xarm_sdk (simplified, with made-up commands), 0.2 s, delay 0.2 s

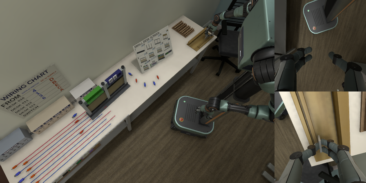R 143 -672 61, 6 -6 -100, 75 -66 8, 0, tips 0 -8 145, 12 7 146, -12 9 146. L 126 256 135, -6 -4 -100, -93 36 4, 44, tips 0 31 145, 12 -30 147, -12 -30 147. Base. Camera 498 740 1271, 13 -42 -90, -96 -29 0
right.set_servo_cartesian([143.3, -672.2, 60.6, 175.4, 0.1, 48.6])
right.set_gripper_position(0)
right.move_thumb(0.0, -8.5, 145.0)
right.move_index(11.5, 7.5, 146.5)
right.move_middle(-11.5, 9.3, 146.0)
left.set_servo_cartesian([126.4, 256.1, 134.7, 177.7, -3.3, -111.0])
left.set_gripper_position(295)
left.move_thumb(0.0, 31.1, 145.3)
left.move_index(11.5, -29.9, 147.0)
left.move_middle(-11.5, -29.7, 146.8)
base.move(0.0, 0.0, 0.0)

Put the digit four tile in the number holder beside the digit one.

right.set_servo_cartesian([143.3, -673.5, 93.4, 175.3, 0.2, 48.6])
right.move_thumb(0.0, 11.1, 134.0)
right.move_index(11.5, -8.9, 138.1)
right.move_middle(-11.5, -5.7, 138.6)
left.set_servo_cartesian([126.2, 256.1, 134.8, 177.7, -3.4, -111.0])
left.set_gripper_position(299)
left.move_thumb(0.0, 31.2, 145.3)
left.move_index(11.5, -30.0, 146.9)
left.move_middle(-11.5, -29.8, 146.8)
